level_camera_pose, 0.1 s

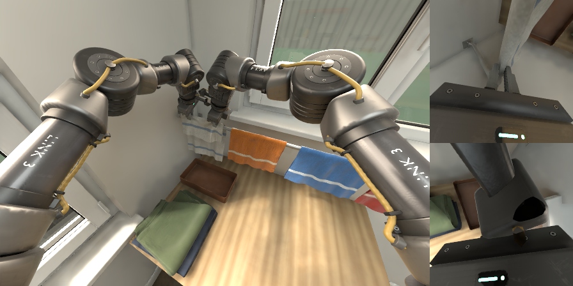R 5 344 573, -10 89 45, 43 -37 82, 13. L -123 343 638, -10 89 45, -43 37 -82, 13. Base. Head 3 39. Camera 743, 0 63 78, 100 0 0
R501586393490589545543463582013 L469586410490589545457537418013 B500500500 E500500

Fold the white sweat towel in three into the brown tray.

R502586393490589545543463582011 L469586410491589545457538418011
